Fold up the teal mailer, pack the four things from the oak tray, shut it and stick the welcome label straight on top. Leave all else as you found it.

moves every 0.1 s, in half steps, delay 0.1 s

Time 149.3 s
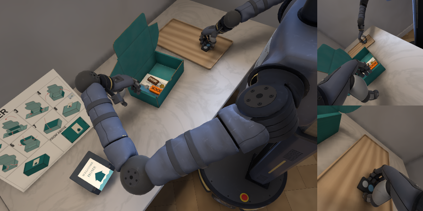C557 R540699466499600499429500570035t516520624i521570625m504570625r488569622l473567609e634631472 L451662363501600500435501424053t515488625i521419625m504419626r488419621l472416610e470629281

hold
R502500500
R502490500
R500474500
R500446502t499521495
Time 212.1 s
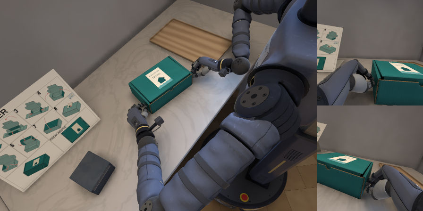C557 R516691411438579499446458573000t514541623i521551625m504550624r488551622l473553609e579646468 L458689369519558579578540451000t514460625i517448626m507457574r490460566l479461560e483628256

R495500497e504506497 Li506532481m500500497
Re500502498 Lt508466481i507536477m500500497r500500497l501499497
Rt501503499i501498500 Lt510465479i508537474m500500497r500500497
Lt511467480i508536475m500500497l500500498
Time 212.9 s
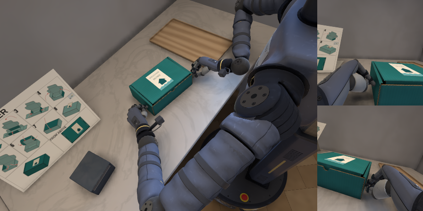C557 R516691411439579500446458573000t514541624i521550625m504550624r488551622l473553609e580648468 L458689369519558579578541452000t509445618i520465618m506455568r491460559l479460554e483628256

R490482500491498494500 L500488512492500491500t507500501i500498502m500500497l500499498
R485470505486500491500t501503499 L495476515487500486500t507498499i501499500m500500497r499499497l500499498
R481460508483500487500 L494468520485500485500t506510504i500489505m500500497l500499498
R482460512483498485500t501502499i501500500 L495468524485502485500t505513505i499486506r499498499l500499499e477464515
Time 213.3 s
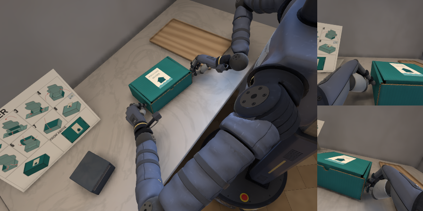C557 R515688412443582495444465575000t514540624i521549625m504550624r488551622l473553609e581645470 L456687371522562576580534450000t509446618i520463620m506453566r490459556l478459551e482627256

R480462512483498487500 L495472524484502483500t505511504i500488505m500502500r500499502l500500502
R479462515483498487500 L493474524484502483500t505508503m500503502r500500504l501501503
R477462515481498486500 L493474524482502483500m500502503r500501504l501501503
R475462517481500486500e503452522 L491474526482502483500t504506502i501495502r500501503l501501502
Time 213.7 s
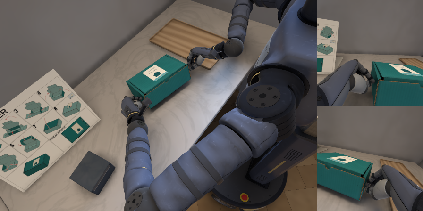C557 R512681415453587485441481578000t514540624i521549624m504550624r488551622l473553609e583636475 L454680374529567568583518447000t509451619i519456623m506455565r490458557l478459552e476616260

R473462520481500486500e502448520 L487476527480502484500
R468460525478498484500t501503499i500502501e508444521 L484476532477502480500i501495502m500500501l500500501
R463460530476498481500 L477472537475502477500t503506502l500500501
R463464530476498483500 L479476535477502478500
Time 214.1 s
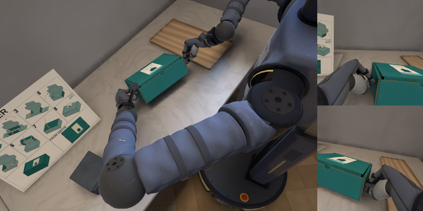C557 R508674420464589473440500580000t514539624i521548624m504550624r488551622l473553609e585625480 L450675379538571559584501445000t509452619i520456623m506456567r490459560l479460554e468597273

R466470525479500486500 L482482532480500484500
R475478516485500489500t501502499 L488490523485500489500t503505502i501495502e493466555
R481484508491498494500 L493494518490502492500e496484531
R486490501i501501500 L500498510e497494517
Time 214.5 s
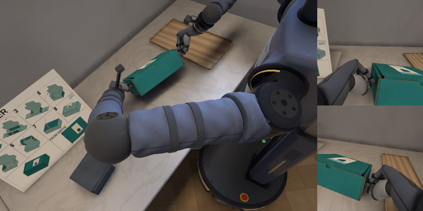C557 R503668426475588461441518579000t514540623i521549625m504550624r488551622l473553609e587618482 L445671384547574549583483447000t509454619i520455623m506456568r490459560l478460555e465584288

R491496498496500501500 L506500507497500496500e499496513
Lt502505501i501495502
R497498495 L509502504500502500500t502504501
R501502487503498505500 L514506499505502503500
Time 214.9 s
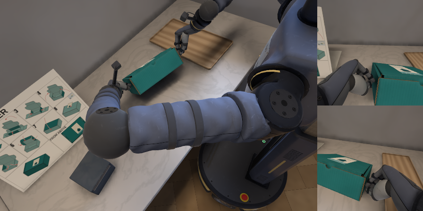C557 R502667426476588458441521578000t514540623i521549624m504550624r488551622l473553609e587617482 L444670385548574547582480447000t509456620i520453624m506456568r490459560l478460555e465584289

R508508480508498509500 L521510492508502507500t502497499i502503499m500500501r500500501
R518516470515500513500 L529518482515502511500t504481492i504518491
R524522460521500520500 L535524474520502518500t506469482i507530479m500500499r500500499l501500499
R529532455523498524500 L541528469525500521500t506472483i509529480m500500497r500499497l501499498
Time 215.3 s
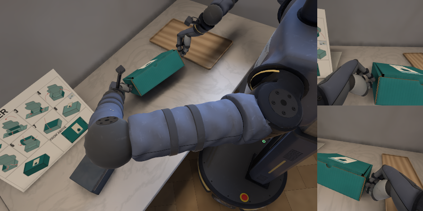C557 R504670424472589464440513579000t514540623i521549624m504550624r488551622l473553609e587620481 L446672383545573551583487446000t510455619i520454624m506456568r490459561l478460555e466587284

R533540452526498527500e477558476 L542530467529500523500t506486492i508514491e527598415
R529546455526500527500 L541536469530502524500t503500501i501497503m500500497r500499497l500500498
R526548458526498527500 L535540472528500525500t502508504i502486509m500500497l500500498e541604434
R521548463524498526500 L532540475525500521500t502515506i502481510r500499498e534576458
